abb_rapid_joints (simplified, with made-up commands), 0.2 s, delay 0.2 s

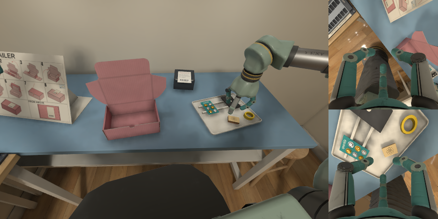R joints 124 70 -125 111 -115 100 1, 425 -420 102, 4 -5 -100, -99 -10 -4, 52, tips 0 -34 146, 29 17 147, -29 17 147. L joints 148 46 -123 98 -95 111 -14, 460 297 344, 17 0 -99, 93 -34 16, 44, tips 0 30 147, 25 -15 147, -26 -15 147. Torso joints 255. Base. Head -15 46. Camera 103 -22 512, 67 -18 -72, -26 -97 0
T_ROB_R: MoveAbsJ [123.5,70.2,-124.9,111.2,-115.4,99.6,1.2], v10, fine, tool0;
T_ROB_R: g_MoveTo 51.6;
T_ROB_R: Set_thumb [0.0,-34.2,146.3];
T_ROB_R: Set_index [28.9,16.9,146.8];
T_ROB_R: Set_middle [-29.4,16.5,146.8];
T_ROB_L: MoveAbsJ [147.8,46.5,-122.9,97.6,-94.8,110.8,-14.0], v10, fine, tool0;
T_ROB_L: g_MoveTo 43.7;
T_ROB_L: Set_thumb [0.0,29.9,146.7];
T_ROB_L: Set_index [25.5,-15.0,146.8];
T_ROB_L: Set_middle [-25.9,-15.2,146.5];
Set_torso [254.9];
Set_base [0.0,0.0,0.0];
Set_head [-15.2,45.7];

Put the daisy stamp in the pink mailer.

T_ROB_R: MoveAbsJ [118.3,74.1,-121.6,106.3,-115.4,100.9,1.0], v150, fine, tool0;
T_ROB_R: g_MoveTo 52.2;
T_ROB_R: Set_thumb [0.0,-34.5,146.3];
T_ROB_R: Set_index [29.2,17.1,146.9];
T_ROB_R: Set_middle [-29.7,16.6,146.9];
T_ROB_L: MoveAbsJ [147.8,46.5,-122.9,97.6,-94.8,110.7,-14.1], v10, fine, tool0;
T_ROB_L: g_MoveTo 44.1;
T_ROB_L: Set_index [26.2,-15.2,146.8];
T_ROB_L: Set_middle [-26.6,-15.1,146.8];
Set_torso [255.8];
